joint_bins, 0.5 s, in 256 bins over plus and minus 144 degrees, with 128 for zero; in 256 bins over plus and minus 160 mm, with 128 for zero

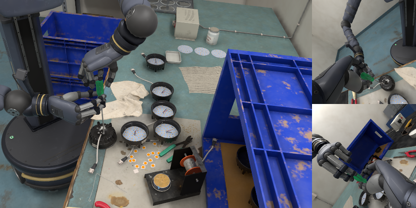R joints 59 44 -89 90 74 21 83, 601 -42 203, 8 100 1, 100 -8 0, 12, tips 16 34 124, 24 61 126, 6 60 125, -10 42 56, -22 42 51. L joints 88 -6 -76 23 113 -99 -95, 600 -36 249, 0 0 -100, 61 79 0, 26, tips 16 -26 124, 23 -67 125, 6 -68 125, -10 -41 61, -22 -39 57. Torso joints 692. Camera 1139 -360 743, -52 53 -67, 65 75 9

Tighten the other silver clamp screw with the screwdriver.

128 128 128 128 128 128 128 0 128 128 128 128 128 128 128 128 128 128 128 128 128 128 128 126 137 127 145 129 139 146 70 128 128 128 128 128 128 128 128 129 128 129 130 129 128 129 127
